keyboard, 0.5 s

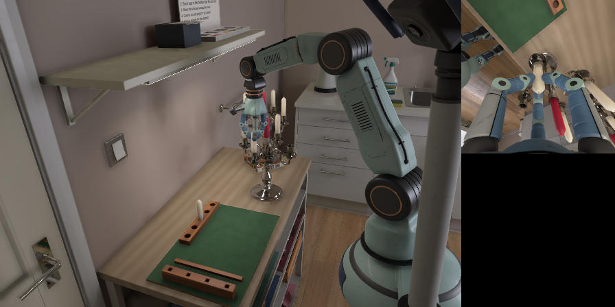R 65 471 1122, -1 100 1, -4 -1 100, 13, tips 0 -14 146, 13 8 146, -13 7 146. Base. Camera 775, -2 43 90, 100 4 0

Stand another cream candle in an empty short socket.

> r1 z18 thumb 0 -30 10 index 33 19 15 middle -33 20 16
